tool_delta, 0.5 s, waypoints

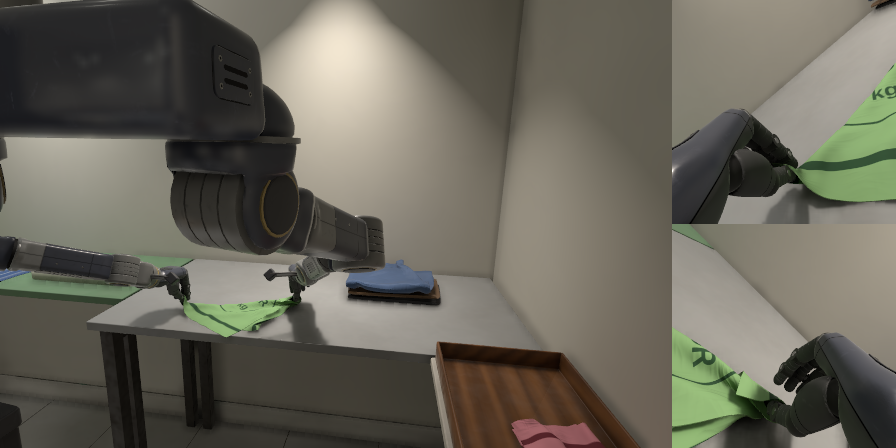R -115 438 1060, -10 91 41, -24 -42 87, 18, tips 15 30 124, 21 63 126, 4 63 125, -12 63 122, -27 66 109. L -430 438 1013, 11 91 39, -24 41 -88, 0, tips 13 -43 125, 21 -52 126, 5 -50 126, -13 -47 121, -28 -49 109. Base. Camera 1259, 0 21 98, 100 -2 0

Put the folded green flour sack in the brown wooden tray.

R496504488500500500510t500494500i500507500m500507500r500507500l500507500 L500500500t507462478i498523488m500512493r500500500l500500500 B500500500
